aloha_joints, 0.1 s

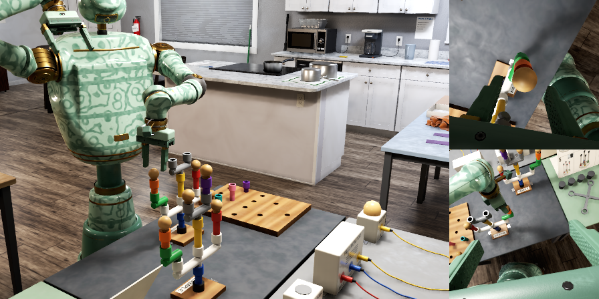R joints 133 60 -66 137 -110 122 -152, 292 -204 639, 61 14 -78, 22 -97 0, 110. L joints 77 -2 -78 61 111 -113 38, 491 -48 284, -4 -5 -100, -86 -50 6, 54. Torso joints 480. Base. Camera 1771 -721 781, -77 57 -30, 59 81 1
[1.344, -0.039, -1.355, 1.062, 1.938, -1.967, 0.669, 0.49, 2.318, 1.042, -1.159, 2.383, -1.923, 2.131, -2.648, 1.00, 0.480, 0.000, 0.000, 0.000]

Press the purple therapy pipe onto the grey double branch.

[1.382, 0.121, -1.364, 1.299, 2.041, -2.036, 0.787, 0.49, 2.318, 1.038, -1.160, 2.382, -1.924, 2.132, -2.645, 1.00, 0.480, 0.000, 0.000, 0.000]
